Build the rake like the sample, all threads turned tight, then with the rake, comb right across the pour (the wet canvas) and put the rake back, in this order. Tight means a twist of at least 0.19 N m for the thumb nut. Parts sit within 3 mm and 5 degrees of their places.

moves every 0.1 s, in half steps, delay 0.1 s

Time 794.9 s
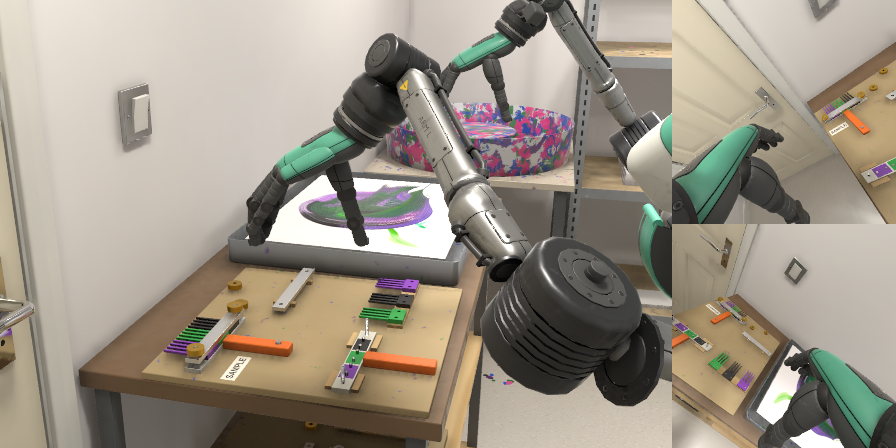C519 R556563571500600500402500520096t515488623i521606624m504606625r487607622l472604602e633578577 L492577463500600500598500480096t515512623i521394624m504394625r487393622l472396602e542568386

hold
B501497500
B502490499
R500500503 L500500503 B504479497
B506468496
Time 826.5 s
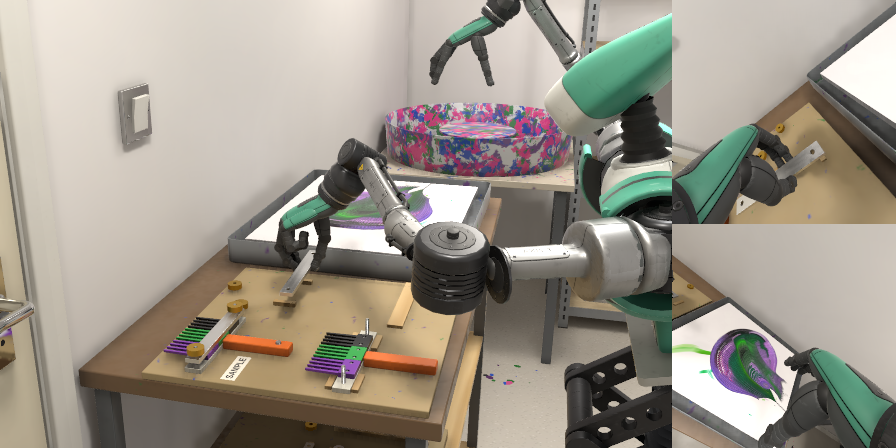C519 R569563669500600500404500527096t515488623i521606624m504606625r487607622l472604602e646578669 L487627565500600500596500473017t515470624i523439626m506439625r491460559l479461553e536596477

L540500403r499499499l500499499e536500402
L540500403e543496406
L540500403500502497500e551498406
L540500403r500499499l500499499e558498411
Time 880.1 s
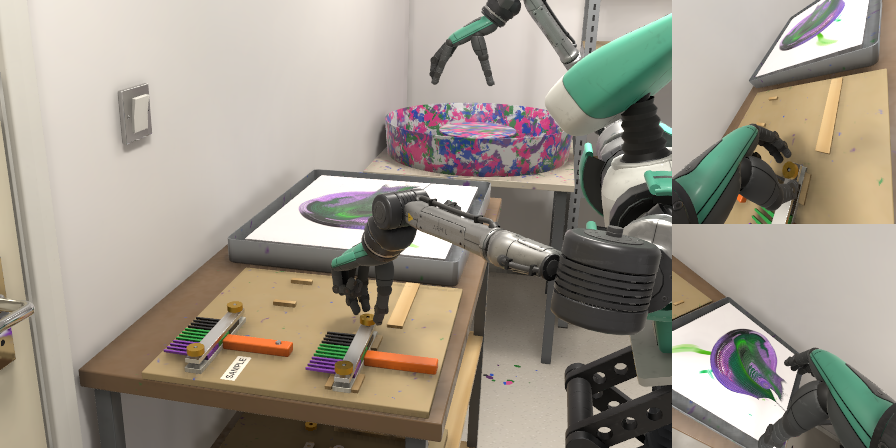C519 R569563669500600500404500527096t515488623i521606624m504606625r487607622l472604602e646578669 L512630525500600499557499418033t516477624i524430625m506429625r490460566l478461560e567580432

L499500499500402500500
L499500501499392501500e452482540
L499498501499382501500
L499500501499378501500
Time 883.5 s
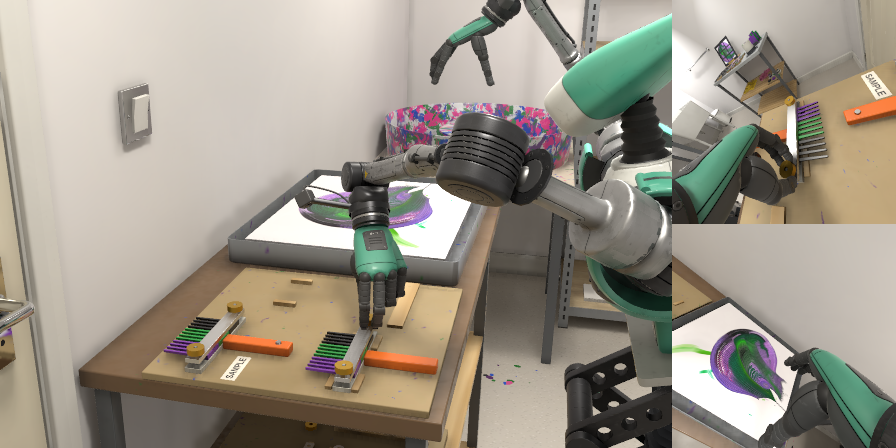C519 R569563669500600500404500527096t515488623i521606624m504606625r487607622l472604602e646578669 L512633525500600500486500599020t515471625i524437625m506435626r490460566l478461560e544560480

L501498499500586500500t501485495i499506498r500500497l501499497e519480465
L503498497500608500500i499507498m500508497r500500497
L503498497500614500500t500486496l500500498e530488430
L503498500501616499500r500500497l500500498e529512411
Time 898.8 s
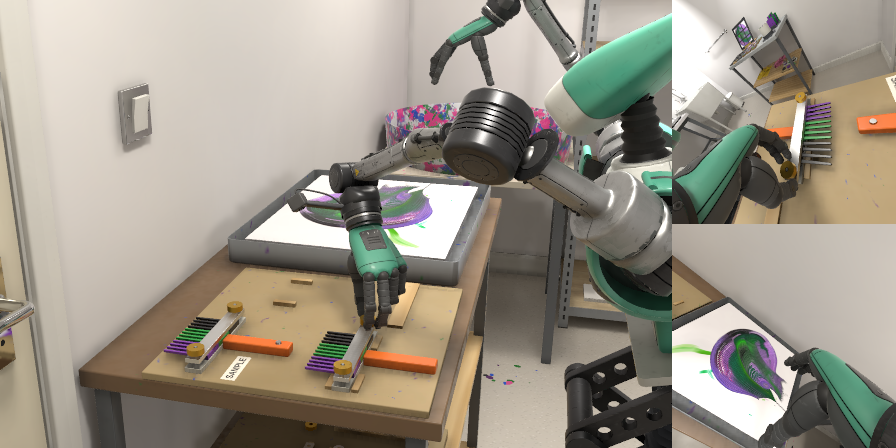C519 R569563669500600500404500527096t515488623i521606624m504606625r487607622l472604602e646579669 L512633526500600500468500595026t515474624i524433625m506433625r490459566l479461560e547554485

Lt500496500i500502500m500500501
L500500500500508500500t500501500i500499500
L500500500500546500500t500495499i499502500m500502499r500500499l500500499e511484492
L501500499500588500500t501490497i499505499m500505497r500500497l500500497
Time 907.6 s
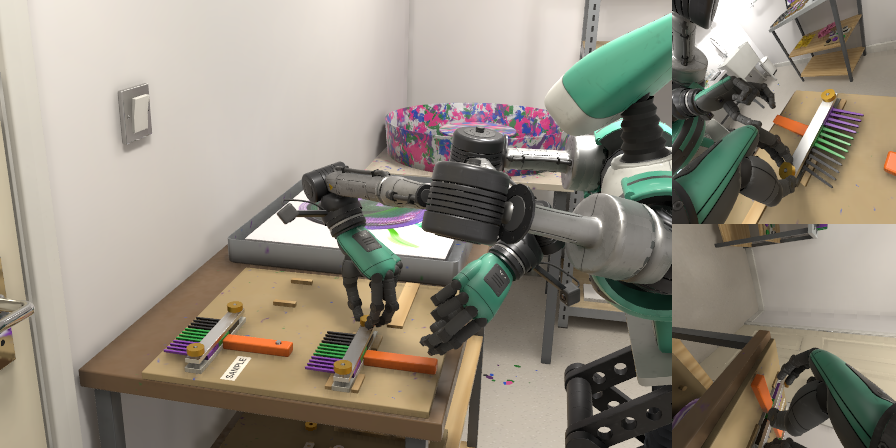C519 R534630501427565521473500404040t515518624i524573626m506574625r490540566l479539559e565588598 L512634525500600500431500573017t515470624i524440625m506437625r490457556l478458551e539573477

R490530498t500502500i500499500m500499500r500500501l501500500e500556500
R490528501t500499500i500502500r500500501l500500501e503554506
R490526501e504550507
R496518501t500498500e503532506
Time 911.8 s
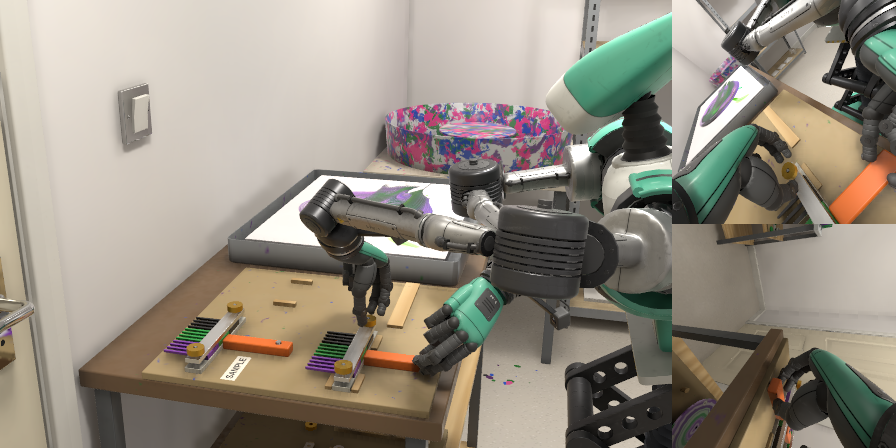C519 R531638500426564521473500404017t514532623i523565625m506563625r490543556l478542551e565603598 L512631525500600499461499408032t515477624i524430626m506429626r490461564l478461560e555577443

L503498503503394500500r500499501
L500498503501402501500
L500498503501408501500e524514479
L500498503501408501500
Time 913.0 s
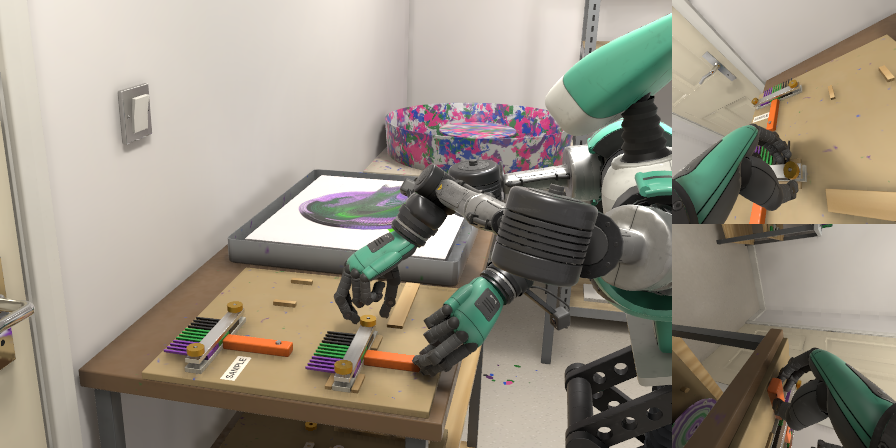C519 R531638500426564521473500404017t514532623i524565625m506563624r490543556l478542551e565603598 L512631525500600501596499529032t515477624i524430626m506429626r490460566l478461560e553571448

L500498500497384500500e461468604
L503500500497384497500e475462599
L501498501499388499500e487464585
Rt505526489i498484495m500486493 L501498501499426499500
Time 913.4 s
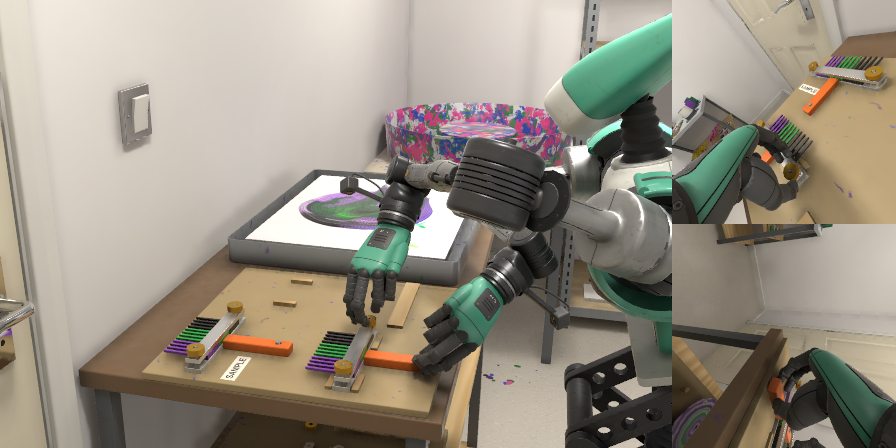C519 R531638501426564521473500404017t515532623i524565625m505563625r490543556l478542551e565603598 L512631525500600501543499590032t515477624i524430626m506429626r490460566l478461560e545563469

Rt505527489m500485493 L500498500499470499500
Rt505528488i498483494m500484492
L501500499500500500500
L501500501
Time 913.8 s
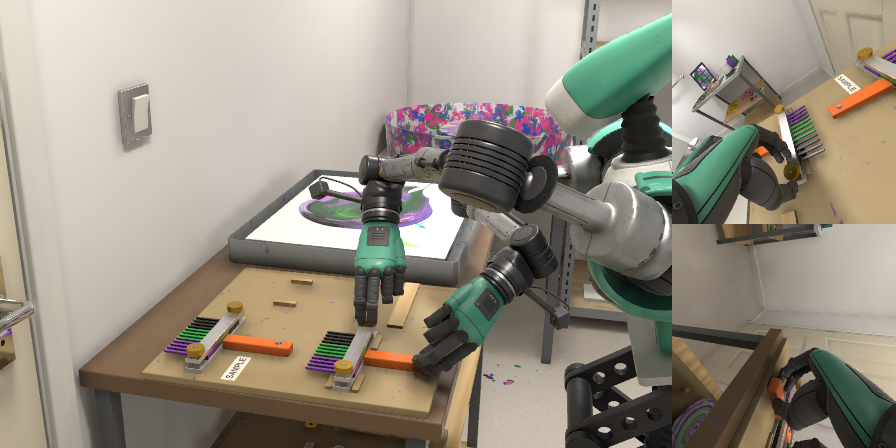C519 R531638501426564521473500404017t515532623i524565625m505563625r490543556l478542551e565603598 L512631525500600500511500599032t515477624i524430626m506429626r490460566l478461560e544561475

hold
L501502501
L501506501
L500510500
L500512500
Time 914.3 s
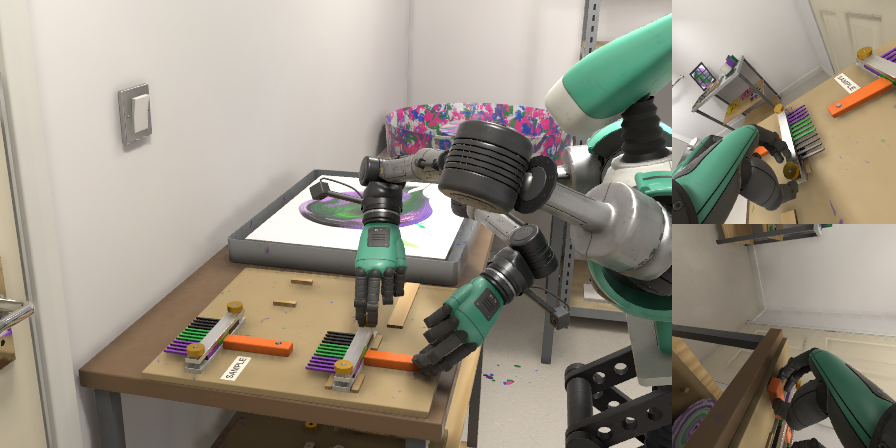C519 R531638501426564521473500404017t515532623i524565625m505563625r490543556l478542551e565603598 L512632526500600500511500599032t515477624i524430626m506429626r490460566l478461560e544561476

L500512500
L500510500
L500508500
Li500499500
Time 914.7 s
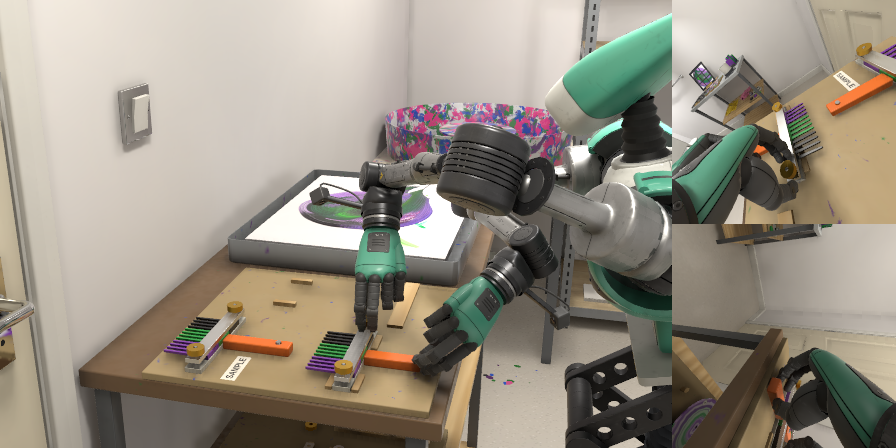C519 R531638501426564521473500404017t515532623i524565625m505563625r490543556l478542551e565603598 L512634526500600500511500599032t515477624i524430625m506430625r490460566l478461560e543562476

Lm500499500
hold
L500506500t500498500i500501500m500502500
L500500500t500496500i500504500m500504500
L499494501t500496500
L499492501t500496500i500504500m500504500
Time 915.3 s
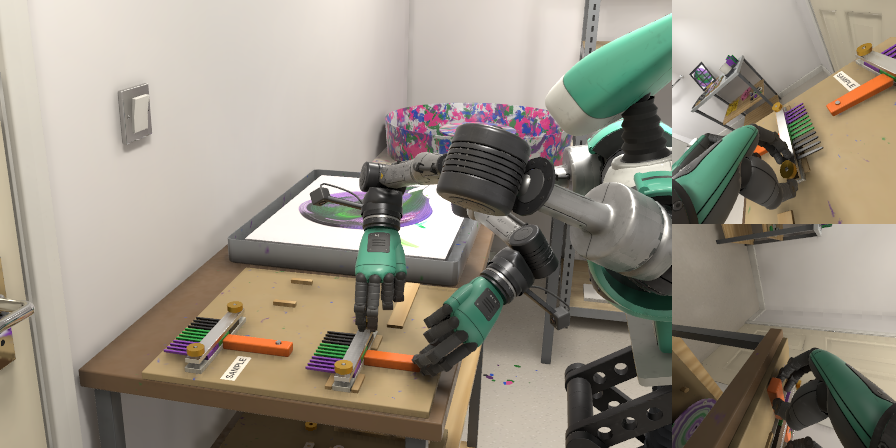C519 R531638501426564521473500404017t515532623i524565625m505563625r490543556l478542551e565603598 L512634526500600500511500599027t515474624i524432625m506432625r490460566l478461560e543562476

Lt500496500i500504500m500504500
Li500504500m500504500
L500498500500506500500t500499500i499500500m500501500
L500498500500542500500t501493498i499502499m500502499r500500499l500500499e512488480
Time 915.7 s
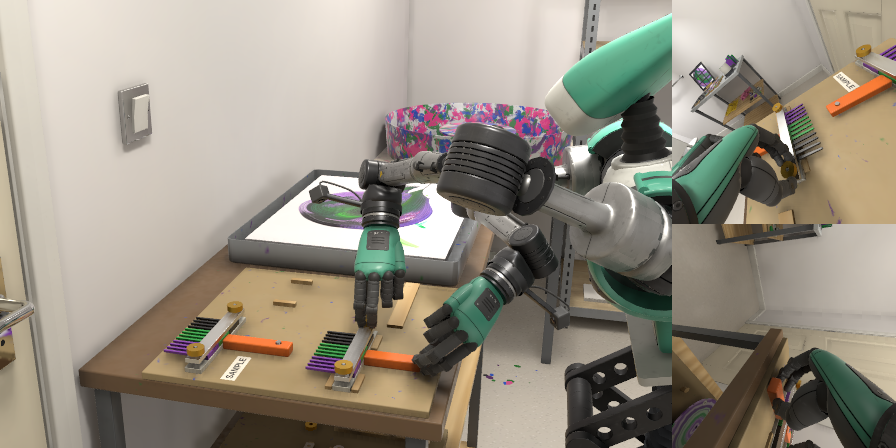C519 R531638501426564521473500404017t515532623i524565625m505563625r490543556l478542551e565603598 L512633526500600500512500599021t515472624i524436625m506436625r490460566l478461560e544562476

L503500500500586500500t501486496i499505498m500505497r500500497l501500497
L503500500501610499500t501484495i499507498m500507497e530490430
L501498499501614499500t500484495i499508498m500507497r500500497
L501498499500616500500t500485496r500500497l501500498
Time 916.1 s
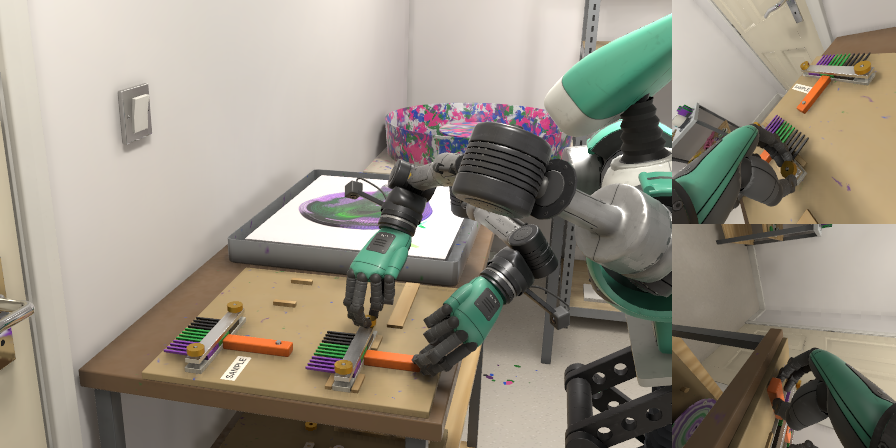C519 R531638501426564521473500404017t515532623i524565625m505563625r490543556l478542551e565604598 L512633526501600500567499575018t516470624i523436625m506437624r490460563l479461557e547560467

L503500500500616500500l501500498e542554391
L503498500500616500500r500500497l500500498
L501498499501616499500l500500498
L501498499503612500500r500499497l500500498e561562419
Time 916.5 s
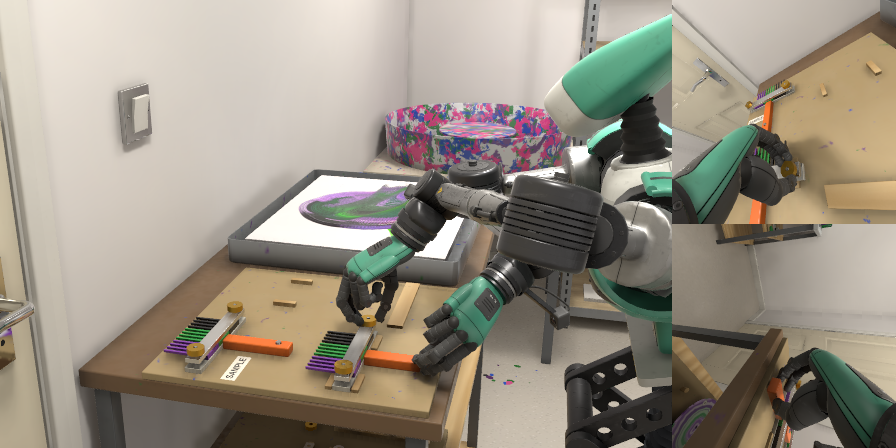C519 R531638501426564521473500404017t515532623i524565625m505563625r490543556l478542551e565604598 L512633526501600499600499500018t516469624i523436625m507436624r490460560l479461555e556569446

L501500499503604500500
L501500499503598500500l500499498
L500500500500596500500
L500500500500594500500r499499499
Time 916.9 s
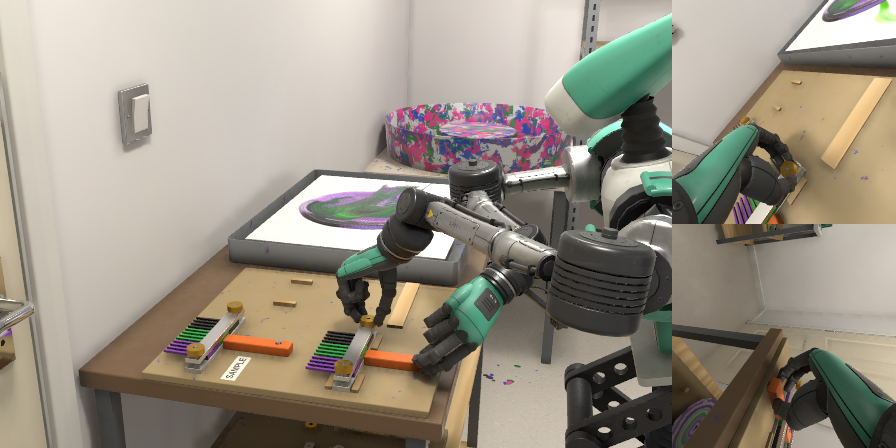C519 R531638501426564521473500404017t515532623i524565625m505563625r490543556l478542551e565603598 L512633525500600500573499432018t516469624i523436625m507436624r490459558l479460552e566580432

L500500500501594499500e484516507
Re500502500 L500500500501598499500t499487496m499507498r500499499l500499499e470520518
L500500500500604500500t498491497i500506498m500505499r500499499
L500500500500612500500m500504499l500499499
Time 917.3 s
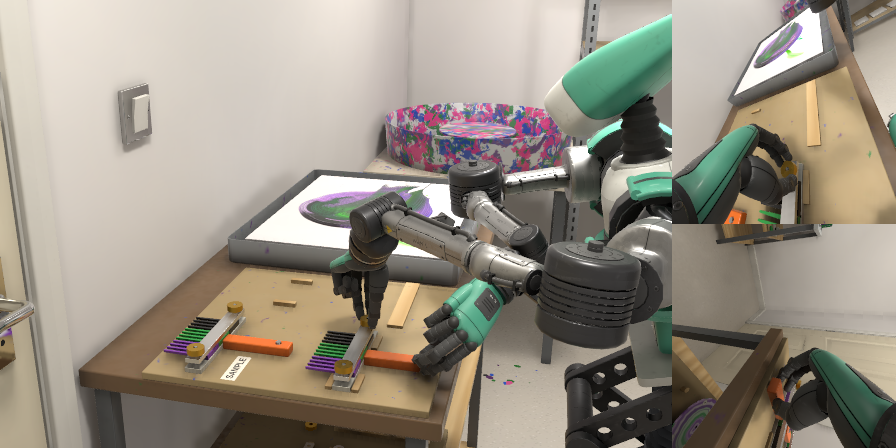C519 R531638501426564521473500404017t515532623i524565625m505563625r490543556l478542551e565604598 L512633525500600499513499401018t516469624i523436625m506437625r490458557l478459551e564584433

L503500500500616500500r500499499
L503500500501616499500
L503500500501584499500t497490497m500504498
L499500501500538500500t496488497i499505499m500507498
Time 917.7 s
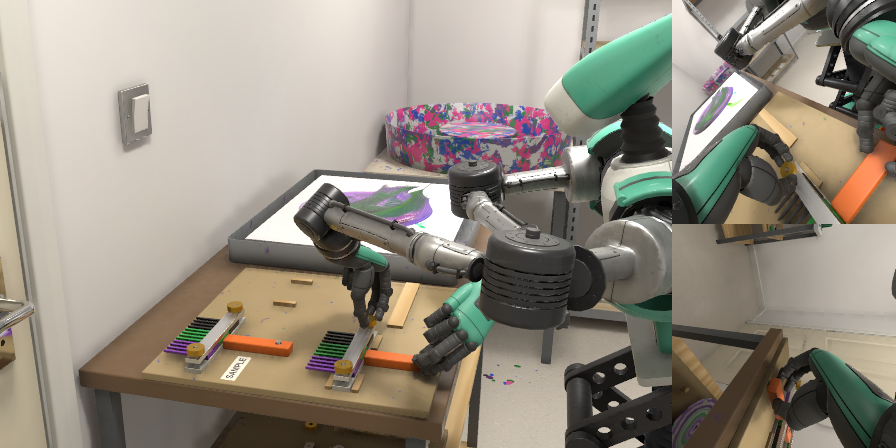C519 R531638501426564521473500404017t515532623i524565625m505563625r490543556l478542551e565604598 L512633525500600500438500422017t518469624i524438624m506437625r490457556l478458551e551585446

Rt506528488i497482494 L499500501499510501500t495486496i499506499
Lm500507497
Lt495488496i499505498m500506497
Lt497494498i500502499m500503499
Lt500501500i500499500m500499500
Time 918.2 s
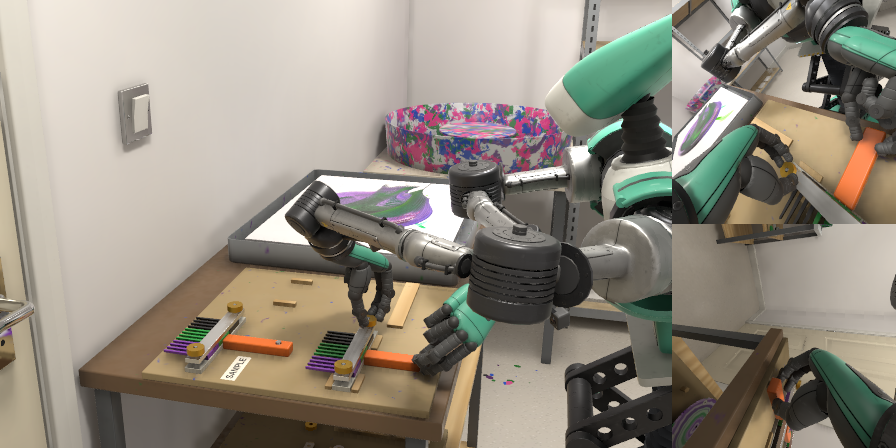C519 R531638501426564521473500404017t515532623i524564625m505563625r490543556l478542551e565604598 L512633525501600500431500428017t519469624i524438625m506437625r490457556l478458551e548585449

L499498501i500499500
L500494500t499502500i500498500m500498500
L500490500499466501500t499502500i500498500m500497500e520492475
L500490500499420501500t499503500i500496500m500496500e546492444
L503494497501392501500t498505500i500495500m500495500r500500503l500502504e567502425
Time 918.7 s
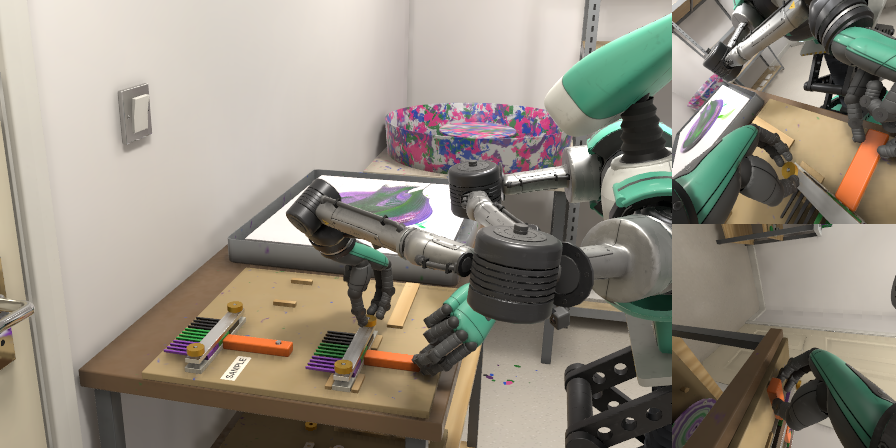C519 R531638501426564521473500404017t515532623i524564625m505563625r490543556l478542551e565604598 L512632526500600499437499422022t519472624i524435625m506435625r490457556l478458551e549584448

L503496497501384501500t497504500r500501503l500501503
Ri496481493m501496499 L503498500501388501500t497503500i500497500r500502507l501502506
Rt505529488i496478492m500499502 L501498501501394501500m501499500r500501503l501500503
R501500499500500500500t505528489m500500502 L501498501501400501500r500500502l500500503e533498474
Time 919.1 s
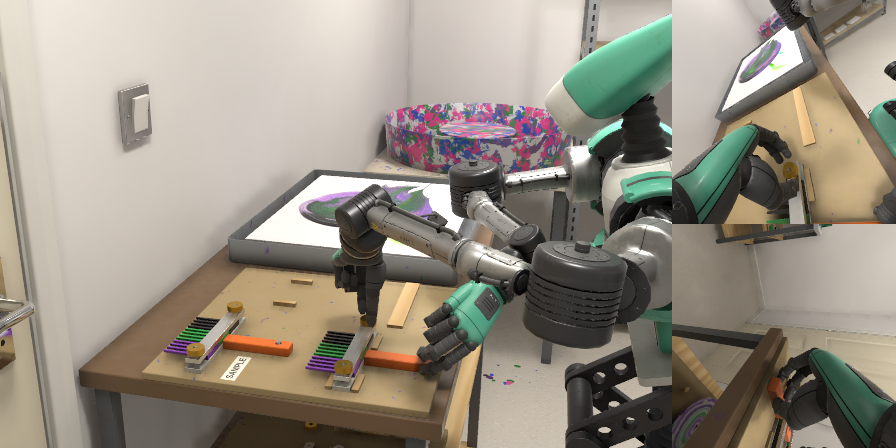C519 R531638501426564521473500404009t515533623i524566626m505548617r490543556l478542551e565604598 L512631525500600499512499401031t516476624i524430625m506430625r490459559l478460554e562585434

Rt505526490i498479493 L501498501501402501500r500500502l500500502
Rt505523492i498481494m500501501 L501498501501402501500
Rt505519494i498483495m501503502 L501502501500400500500e480480519
Rt504514496i498485496m501505503 L499498501500396500500r500500502l501500501
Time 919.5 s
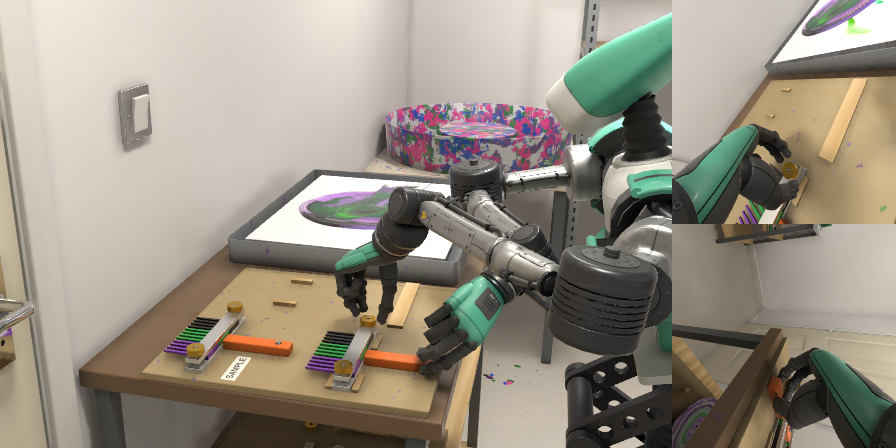C519 R531638501426564521473500404009t515533623i524566626m505548620r490543556l478542551e565603598 L513631525500600500574499433032t515477624i524430625m507430625r490459563l478460558e566585431

Rt504512496i498486496m501505502 L499500501499390501500e442454561
Rt504511497i499487497m500504502 L499500501499386501500r500500502
Rt504511497i499488497m500503501 L497500500497384500500l500501501e430448598
Rt504513496i498487496m500501500 L497500500497382500500r500501501
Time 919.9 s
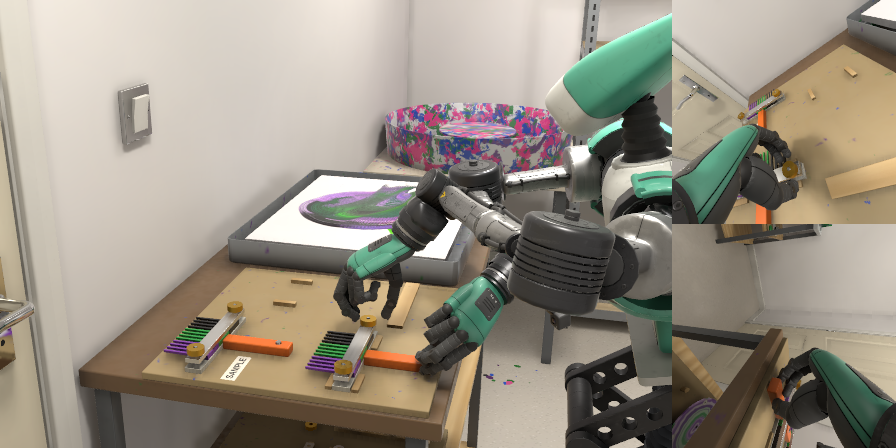C519 R531638501426564521473500404013t515532624i523565626m506554623r490543556l478542551e565604598 L513631526500600501600500504032t515477624i524430625m507430625r490459565l479460559e556577442

Ri498487496 L499498501497382500500e445460608
Rt503515496m500499499 L501500501499386499500e465448605
Rt504518494i498485495m500498499 L500498500497422500500e486452575
Rt504519494m500497499 L500496500497466500500
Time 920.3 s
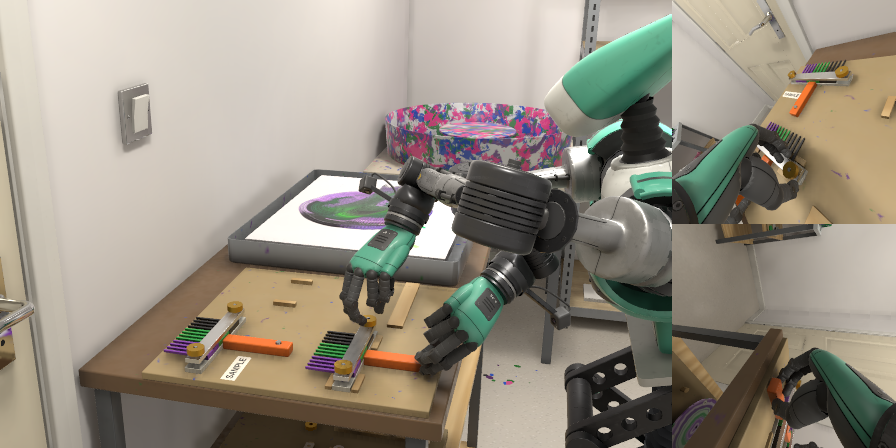C519 R531638501426564521473500404013t515531624i524565626m506555622r490543556l478542551e565604598 L512631526500600502564499577032t515477624i524430625m507430625r490460566l479461560e546567463

L501498499499492499500
Rt504517495m500499500
hold
L500504500
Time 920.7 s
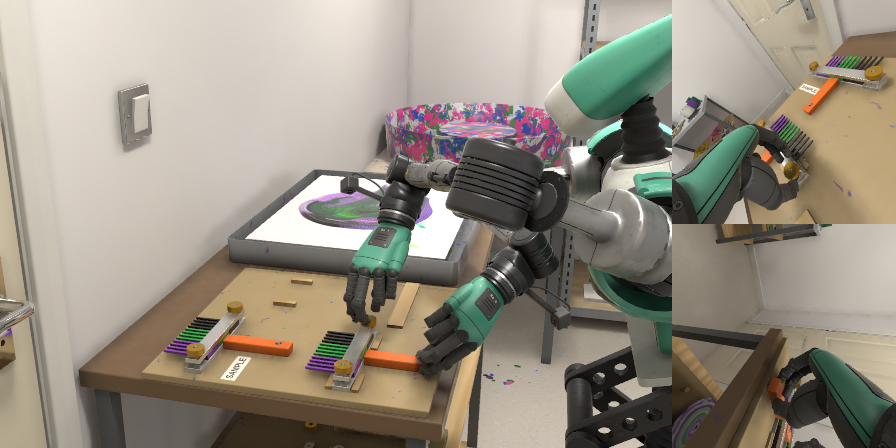C519 R531638501426564521473500404012t515532624i523565626m506552622r490543556l478542551e565604598 L512631526499600500552500585032t515477624i524430625m507430625r490460566l479461560e545564467

Rt503515495i499486496m500501500 L499506499
Rt503514496m500502501 L500510497
Rt503513496i498487496 L501512499
L500512500
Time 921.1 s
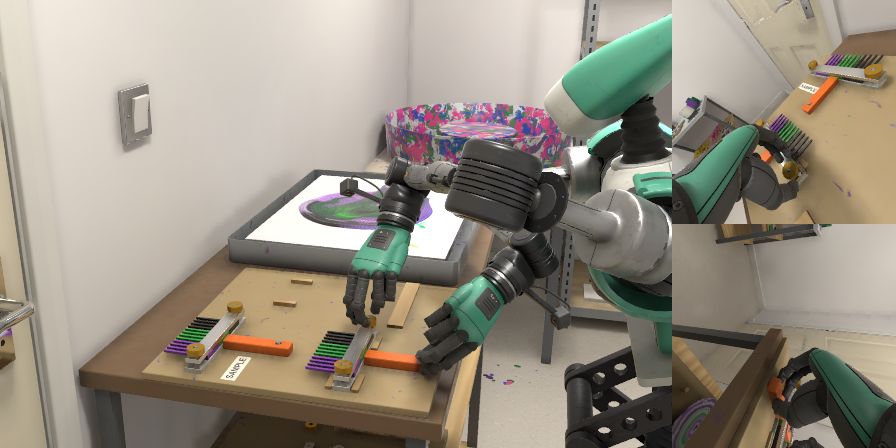C519 R531638501426564521473500404012t515532624i524565626m506553622r490543556l478542551e565604598 L512632526500600500552500585032t515477624i524430625m507430625r490460566l479461560e545565467

Ri498487496m500501500 L500512500
Rt503513496
Li500500501
Rt503514496i498486496
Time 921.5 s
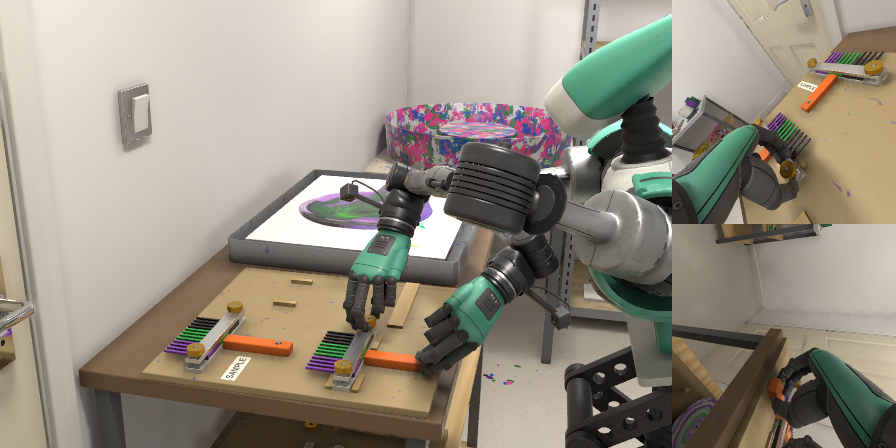C519 R531638501426564521473500404013t515532624i524565626m506554622r490543556l478542551e565604598 L512634526499600500552500585032t515477624i524430625m507430625r490460566l479461560e545566467

Rt503515495m500499499 Li500499501m499499501
Rt503516495 Lt500499500i500501500m499500501
L500502500t500493500i500505500m500506500
Ri498485495m500499500 L500498500t500490500m500510500
Rt504517495 Lt500496500i500505500m500505500
L500498500t500502500i500505500m500505500
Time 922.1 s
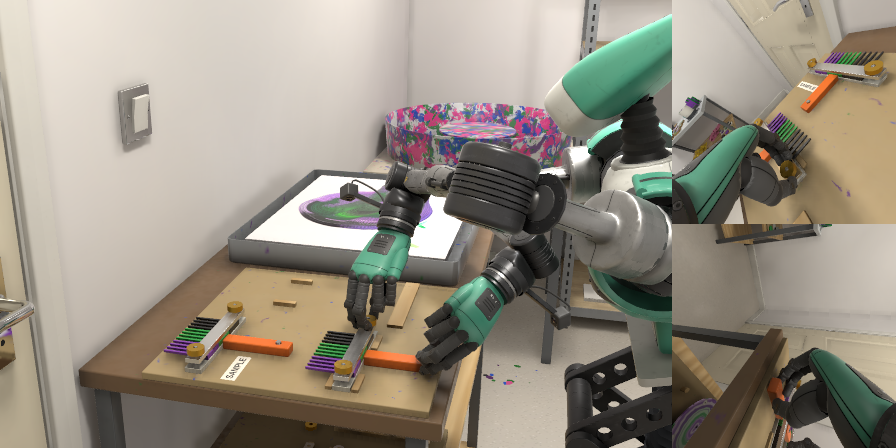C519 R531638501426564521473500404012t515532624i523565626m506553622r490543556l478542551e565604598 L512634526500600500552500585021t515471625i524434625m506436625r490460566l479461560e545566467

Ri499485495 L500498500t500497499i500501500m500502499
Lt501482495i499507498m500508497r500499498l500499498
Rt503516495 Lt503470489i498512495m499514493r500500497l501500497
L500498500500504500500t503466486i497515494m499517492l501499497
Rt503514495m500501500 L500498500500538500500t502473489i498512495m499515493r500500497l501499497
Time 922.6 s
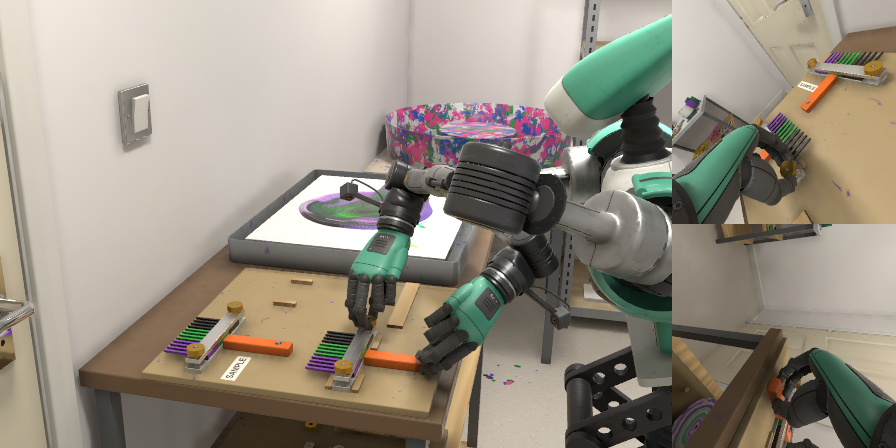C519 R531638501426564521473500404012t515532624i524565626m506553622r490543556l478542551e565604598 L512634526500600500552500585017t516469624i524438625m506437625r490460564l479461558e545566467

Ri498486496 L501498499501578499500t501479492i499509497m500513495r500500497e527502441
L501498499500570500500t500480493m500512495l500500498
Rt503517495i498485495m500499500 L503496500500534500500t496478491i498512496r500500497l500500498
Rt504520493i498484494m500498499 Lt494476491i498513496m500511495l500500498
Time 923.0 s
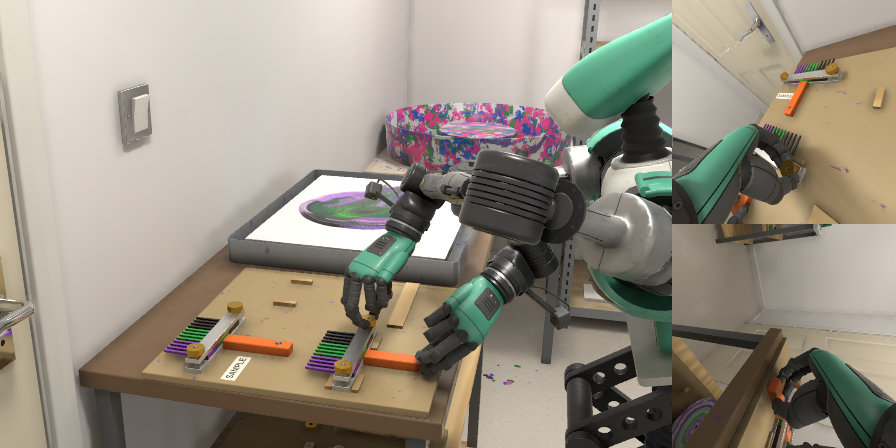C519 R531638501426564521472500404013t515532624i524565626m506554622r490543556l478542551e565604598 L512633525500600500580500560016t521469624i524437625m505439625r491460561l479460555e548566459

Rt504521493 Lt493474490r500499497l500499498
Rt504520493 Lt493475490l500499498
Ri497483495m500499500 L500498500501518501500t492476491
L500498500500538500500t492477491r499499499l500499499
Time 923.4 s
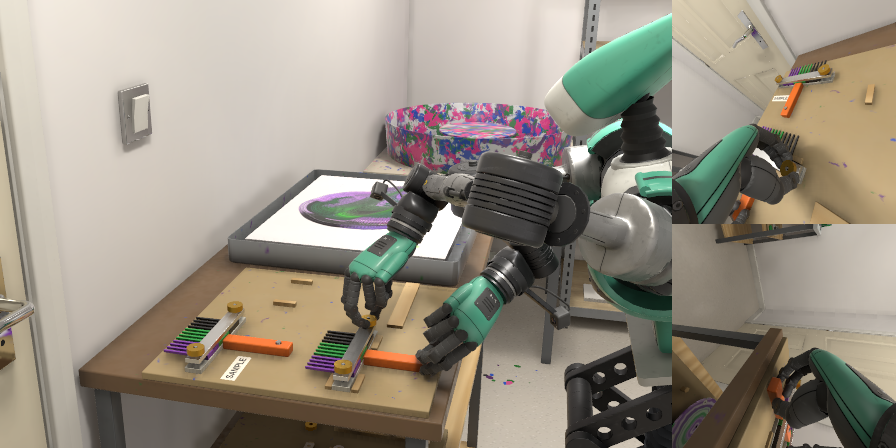C519 R531638501426564521472500404011t515532624i524565626m506552621r490543556l478542551e565604598 L512633526501600500582500557015t521468624i524436625m505439625r491459558l479459552e549566458

L500498500500534500500t491478491i498512496m501511495r499499499l500499499
Lt491479492m501510496
Rt504518494m500501500 Lt490479492i498511497r500499499
Rt504517495i498484495 Lt491479492i498510497m501510496
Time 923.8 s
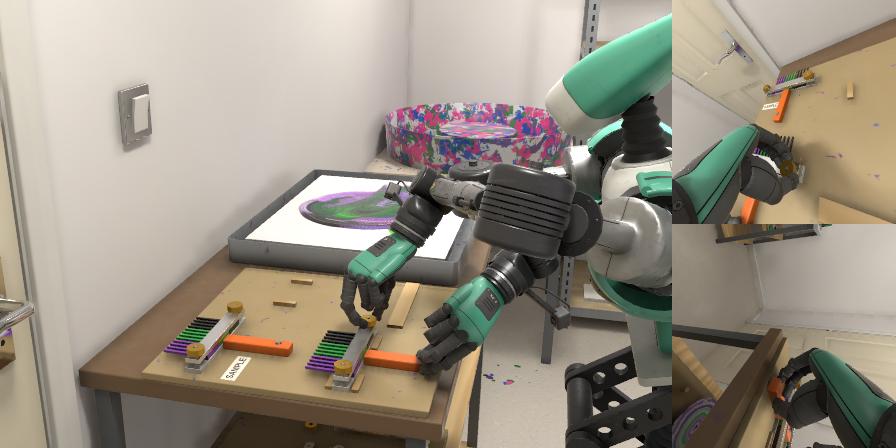C519 R531638501426564521472500404011t515532624i523566626m506551621r490543556l478542551e565604598 L512633526500600500591500540016t519469624i524437625m505438625r490458557l478458551e551568453

Rt503516495i498485495m500502501 L500498500500502500500t495481493r500499499
Rt503515495 L500498500500514500500t499482494m500509496
L500498500500526500500t499483494e516500476
L500498500500524500500i498510497m500508496
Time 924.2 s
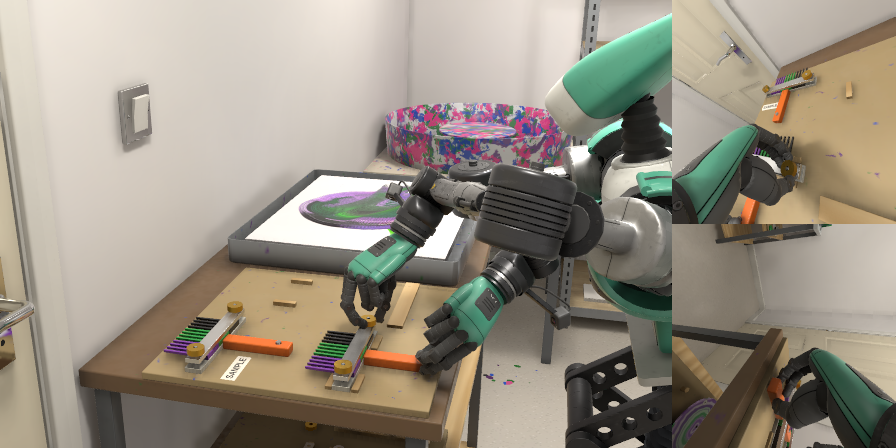C519 R531638501426564521473500404012t515532624i523565626m506553622r490543556l478542551e565604598 L512633526500600500593500537016t513468624i524436625m506438625r490457556l478458551e551568452

Rt504517495
Rt504518494i498485495m500499499
Lt498480493i498511496m501508496
L500498503501502501500
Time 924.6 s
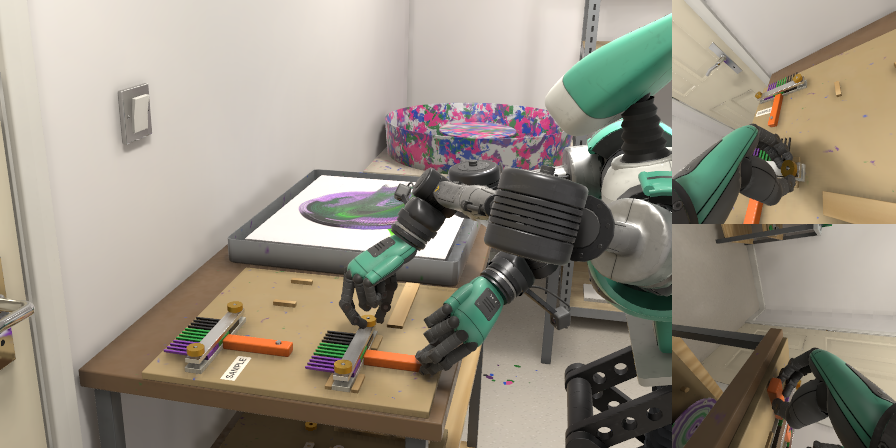C519 R531638501426564521473500404012t515532624i523565626m506553621r490543556l478542551e565604598 L512633525500600500596500527016t514469624i524436625m505439625r490457556l478458551e553568450

Rt504519494i498484495 L500498503501514501500
Rt504520493 L499498501500528500500t499479492i498512496m500509496
Rm500499500 L499498501500524500500t499478492i498513496m500510496
L500498503500512500500t499477492
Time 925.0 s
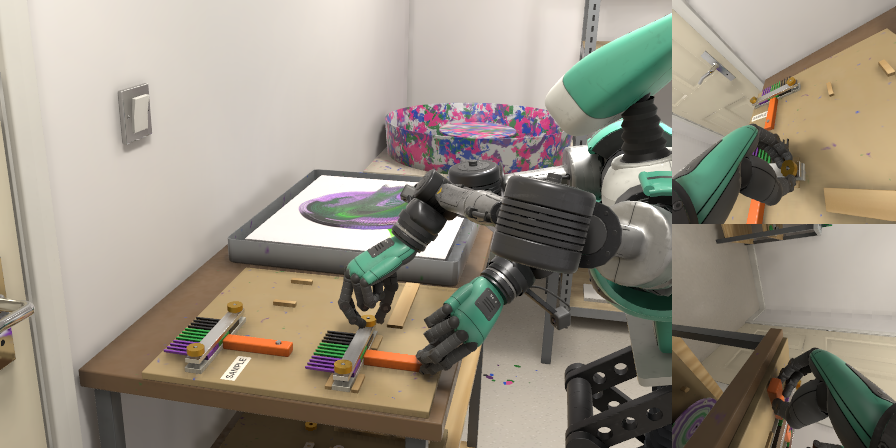C519 R531638501426564521473500404012t514532624i523565626m506552621r490543556l478542551e565604598 L512633525500600500599500516016t515469624i524436625m506439625r490457556l478458551e554570447

L500498503
Lm500509496
Rt504518494m500501500 Lt497481493i499511496m500508496
Lt499492498i499505499m500503499
L500498503501502499500t500501500i500499500m501500500
Lt500501500m500499500
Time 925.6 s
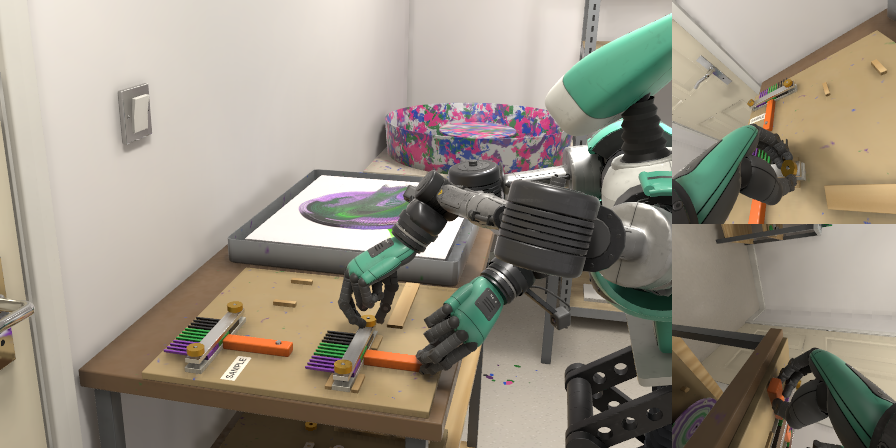C519 R531638501426564521473500404012t514532624i523565626m506552621r490543556l478542551e565604598 L512633525500600500599500514017t516469624i524436625m505439625r490457556l478458551e555570446

Lt499502500i500498500m500498500
L500496503t499502500i500498500m500498500
L500490503500498500500t499504500i500496500m500495500r500500501
L500488500500472500500t500506500i500495500m501492499r500503503l500500503
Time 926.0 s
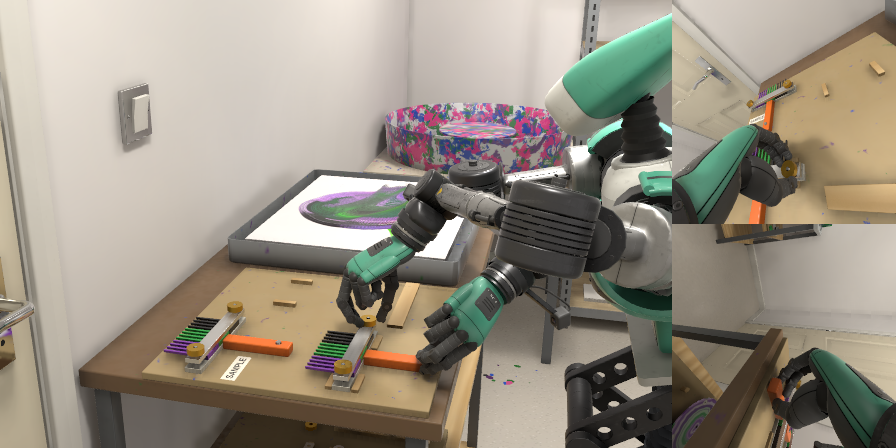C519 R531638501426564521473500404012t515532624i523565626m506552621r490543556l478542551e565604598 L512633526501600500599499513023t515472624i524433626m505435626r490457556l478458551e555570445

L500490500500440500500i500497500m501492499r500502506l501502505e472472552
L499494501499422501500m501496500r500501504l500501503e463468571
L499498501499418501500t500501500r500500506l501502505
L500500500500418500500m500501500e469484571
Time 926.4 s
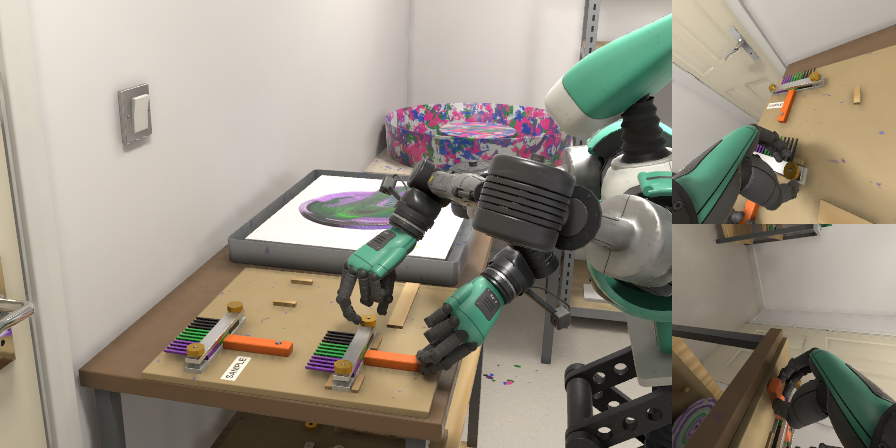C519 R531638501426564521473500404012t515532624i523565626m506552621r490543556l478542551e565604598 L512631526500600500585500553034t515477624i524429626m506428625r490460561l478459555e551566454

L501500499500420500500m500501500r500500504
L500498500497446500500l500500502
L500500500499478499500l500500501
L500500500500496500500
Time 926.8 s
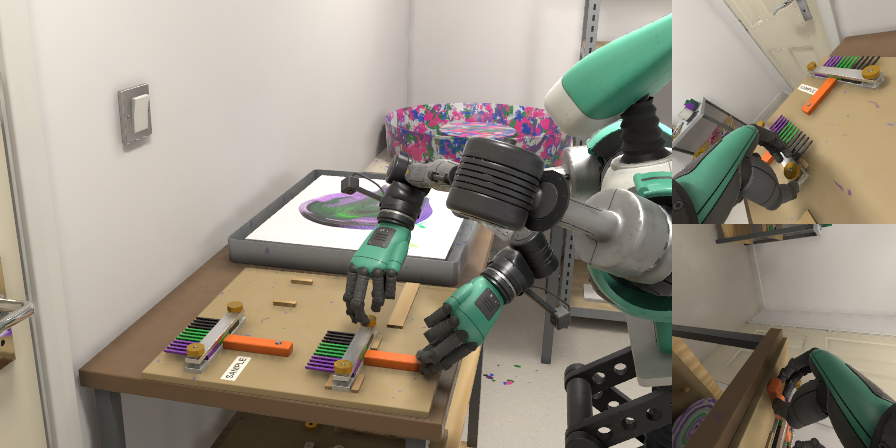C519 R531638501426564521473500404012t515532624i523565626m506552621r490543556l478542551e565604598 L512631526500600500552500585034t515478624i524429626m506429625r490460565l479461559e545564467

hold
hold
L500502500
L501506499
L501510499
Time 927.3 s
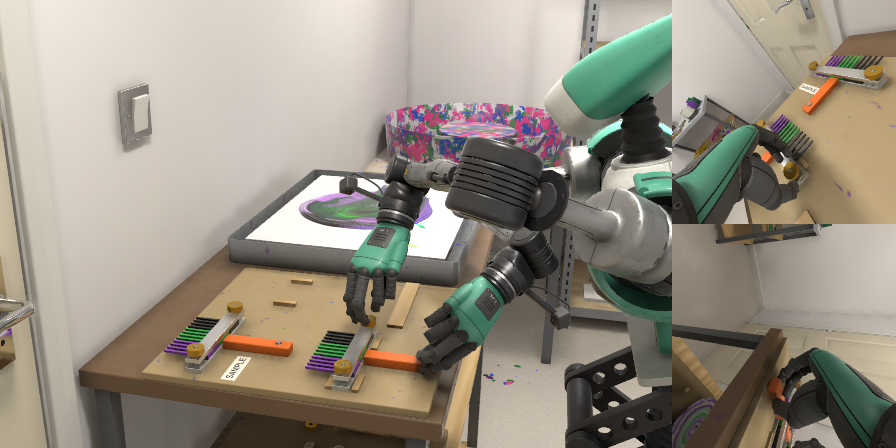C519 R531638501426564521473500404012t515532624i523565626m506552621r490543556l478542551e565604598 L512631526500600500552500585034t515478624i524429626m506429625r490460566l479461559e545564467

L500512500
L500512500
L500512500
hold
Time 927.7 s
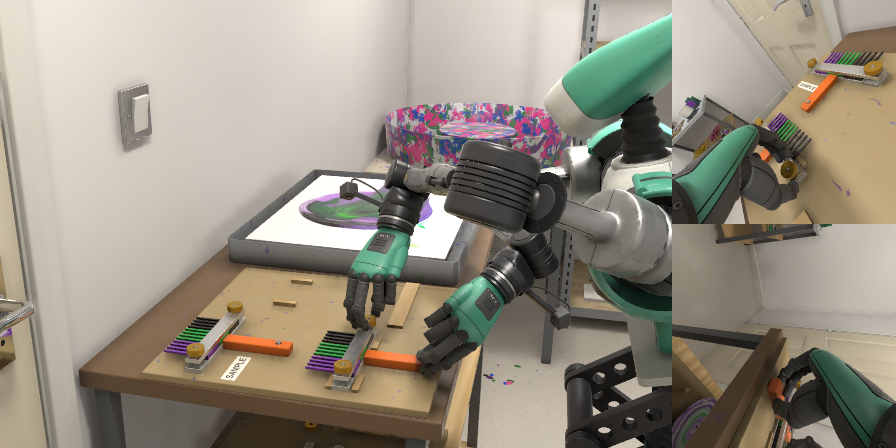C519 R531638501426564521473500404012t515532624i523565626m506552621r490543556l478542551e565604598 L512634526500600500552500585034t515478624i524429626m506429625r490460566l479461559e545565467

hold
L500500500t500495500i500504500m500504500
Rt503518494 L499496501t500490500i500510500m500509500
Lt500495499i500503499m500502499
